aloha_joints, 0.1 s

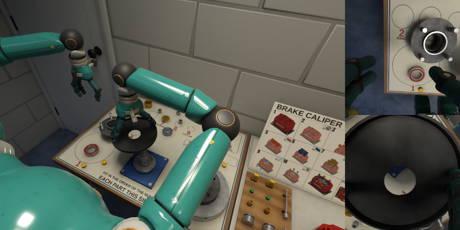R joints 129 44 -67 105 109 -99 -47, 409 1 189, -1 -1 -100, -76 65 0, 126, tips 0 -76 141, 12 70 150, -12 69 150. L joints 137 85 -89 105 -66 96 -40, 479 266 212, 0 0 -100, 0 -100 0, 70, tips 0 44 145, 12 -43 147, -12 -43 147. Torso joints 373. Base. Camera 30 -311 710, 68 29 -67, 43 -90 5
[2.394, 1.478, -1.550, 1.832, -1.156, 1.672, -0.704, 0.55, 0.000, 0.044, 0.145, 0.012, -0.043, 0.147, -0.012, -0.043, 0.147, 2.246, 0.768, -1.178, 1.836, 1.906, -1.721, -0.818, 1.00, 0.000, -0.076, 0.141, 0.012, 0.070, 0.150, -0.012, 0.069, 0.150, 0.373, 0.000, 0.000, 0.000]

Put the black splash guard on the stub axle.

[2.394, 1.479, -1.550, 1.834, -1.156, 1.672, -0.703, 0.55, 0.000, 0.044, 0.146, 0.012, -0.043, 0.147, -0.012, -0.043, 0.147, 2.249, 0.768, -1.176, 1.835, 1.909, -1.723, -0.817, 1.00, 0.000, -0.116, 0.112, 0.012, 0.099, 0.124, -0.012, 0.099, 0.124, 0.373, 0.000, -0.001, 0.000]
